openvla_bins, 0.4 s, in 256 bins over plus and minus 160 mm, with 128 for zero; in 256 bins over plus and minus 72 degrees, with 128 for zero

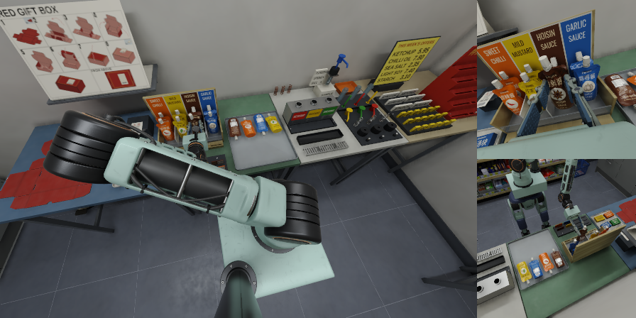R -214 -169 789, -21 -67 71, 98 -19 11, 36. Base. Camera 757, 0 -50 -87

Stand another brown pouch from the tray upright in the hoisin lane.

124 119 155 126 128 128 66 128 128 128
